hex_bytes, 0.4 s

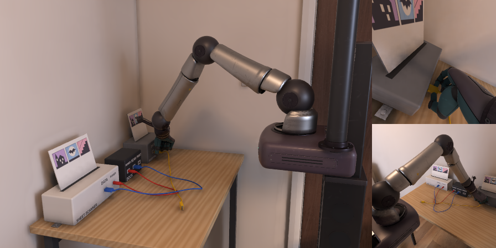R -131 524 1556, -24 96 12, 31 -4 95, 5, tips 16 34 106, 18 61 107, 6 46 62, -11 43 55, -23 42 51. Base. Camera 551, 0 24 97, 100 1 0

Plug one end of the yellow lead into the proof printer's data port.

8867E38177C98468BAFFF80787B7B681E7867AF800800800800800800800800800800800800
